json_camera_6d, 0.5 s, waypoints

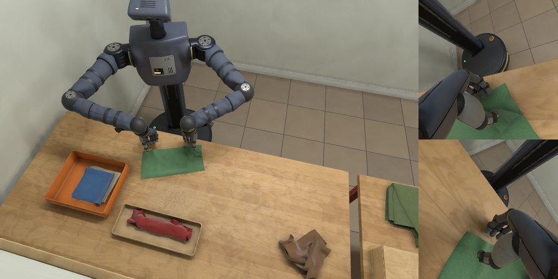R -316 34 1361, 6 80 59, 1 -59 80, 36, tips 15 21 124, 21 72 126, 4 73 125, -13 73 122, -28 75 109. L -80 27 1372, 6 81 58, 11 57 -81, 36, tips 15 -21 124, 21 -72 125, 4 -72 125, -12 -73 121, -28 -75 109. Base. Camera 1219, -1 -53 -85
{"right": {"position": [-0.316, 0.034, 1.361], "rotation": [-0.998, 0.042, 0.039, 0.006, -0.594, 0.804], "gripper": 0.036, "thumb": [0.015, 0.021, 0.124], "index": [0.021, 0.072, 0.126], "middle": [0.004, 0.073, 0.125], "ring": [-0.013, 0.073, 0.122], "little": [-0.028, 0.075, 0.109]}, "left": {"position": [-0.080, 0.027, 1.372], "rotation": [0.992, -0.112, 0.059, 0.112, 0.573, -0.812], "gripper": 0.036, "thumb": [0.015, -0.021, 0.124], "index": [0.021, -0.072, 0.125], "middle": [0.004, -0.072, 0.125], "ring": [-0.012, -0.073, 0.121], "little": [-0.028, -0.075, 0.109]}, "base": [0.000, 0.000, 0.000]}

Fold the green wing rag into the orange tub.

{"right": {"position": [-0.322, 0.009, 1.312], "rotation": [-0.985, -0.093, 0.146, 0.169, -0.681, 0.712], "gripper": 0.037, "thumb": [0.015, 0.021, 0.124], "index": [0.021, 0.072, 0.126], "middle": [0.004, 0.073, 0.125], "ring": [-0.013, 0.072, 0.122], "little": [-0.028, 0.075, 0.109]}, "left": {"position": [-0.074, -0.014, 1.323], "rotation": [0.938, -0.264, 0.225, 0.344, 0.636, -0.690], "gripper": 0.037, "thumb": [0.015, -0.021, 0.124], "index": [0.021, -0.072, 0.126], "middle": [0.004, -0.072, 0.125], "ring": [-0.012, -0.073, 0.121], "little": [-0.028, -0.075, 0.109]}, "base": [0.000, 0.000, 0.000]}
